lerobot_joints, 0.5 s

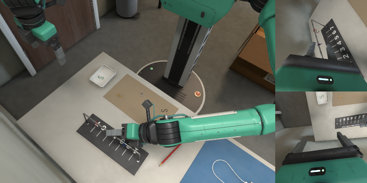R joints 99 41 -89 88 -84 97 -133, 649 -243 306, 0 0 -100, 0 100 0, 110. L joints 71 36 -90 87 -76 26 -108, 693 40 108, 32 -76 -57, -47 39 -79, 40. Torso joints 640. Camera 873 218 798, -46 -26 -85, -56 83 5
{"right_j1.pos": 99.0, "right_j2.pos": 41.3, "right_j3.pos": -89.1, "right_j4.pos": 88.0, "right_j5.pos": -83.5, "right_j6.pos": 96.9, "right_j7.pos": -132.8, "right_grip.pos": 100, "left_j1.pos": 70.8, "left_j2.pos": 36.3, "left_j3.pos": -89.9, "left_j4.pos": 86.9, "left_j5.pos": -76.4, "left_j6.pos": 26.4, "left_j7.pos": -108.4, "left_grip.pos": 37, "t1.pos": 640.0}

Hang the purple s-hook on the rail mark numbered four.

{"right_j1.pos": 99.0, "right_j2.pos": 41.3, "right_j3.pos": -89.1, "right_j4.pos": 88.0, "right_j5.pos": -83.5, "right_j6.pos": 96.9, "right_j7.pos": -132.8, "right_grip.pos": 100, "left_j1.pos": 72.7, "left_j2.pos": 39.5, "left_j3.pos": -89.9, "left_j4.pos": 90.8, "left_j5.pos": -77.0, "left_j6.pos": 27.3, "left_j7.pos": -106.1, "left_grip.pos": 37, "t1.pos": 640.1}
